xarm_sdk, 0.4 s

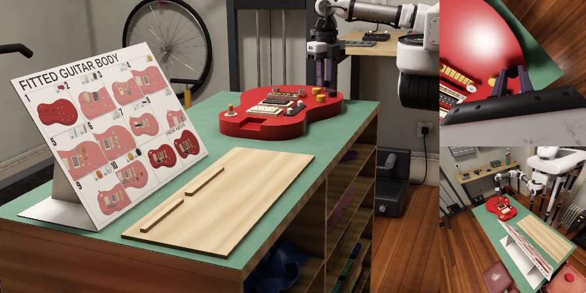R 572 -326 953, 0 0 -100, -56 -83 0, 24. Base. Camera 70 1304 1335, 45 -83 -32, -89 -46 -5
arm.set_servo_cartesian([572.0, -326.1, 952.7, 180.0, 0.2, -33.9])
arm.set_gripper_position(183)
base.move(0.0, 0.0, 0.0)

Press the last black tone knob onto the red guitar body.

arm.set_servo_cartesian([572.0, -326.1, 949.7, 180.0, 0.2, -33.9])
arm.set_gripper_position(115)
base.move(-0.1, -0.1, 0.0)
